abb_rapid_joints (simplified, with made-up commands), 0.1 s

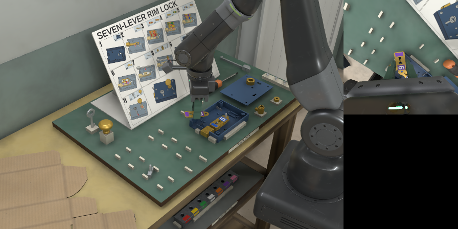R joints -2 33 110 0 38 -32, 433 -49 908, 0 0 -100, 56 -83 -1, 27. Torso joints 480. Base. Camera -36 885 1694, 40 -68 -61, -85 -52 2
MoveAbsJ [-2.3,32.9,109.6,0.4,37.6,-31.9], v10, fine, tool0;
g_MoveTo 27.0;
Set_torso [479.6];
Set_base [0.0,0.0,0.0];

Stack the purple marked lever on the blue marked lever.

MoveAbsJ [1.9,31.5,112.9,0.3,35.8,-57.5], v300, fine, tool0;
g_MoveTo 0.0;
Set_base [0.0,-0.1,0.0];
